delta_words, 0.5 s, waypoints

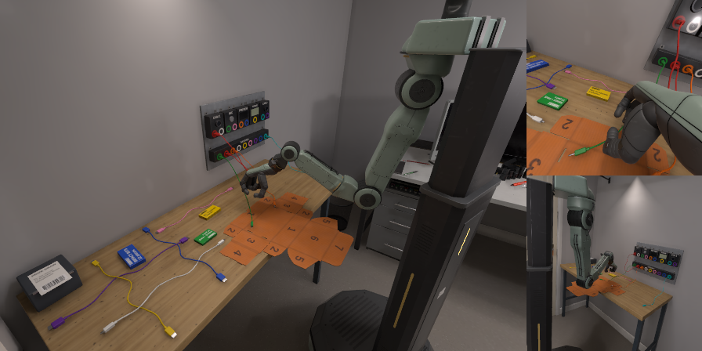R -54 586 962, -23 93 -29, -80 0 61, 13, tips 22 34 128, 23 79 130, 8 52 89, -14 48 79. Base. Camera 689, 0 45 89, 100 0 0

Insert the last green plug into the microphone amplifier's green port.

R right 3 down 71 near 19 tipnear 4 ccw 35 tipleft 2 close 1t499500500i500500500m500500500r500500500 B500500500
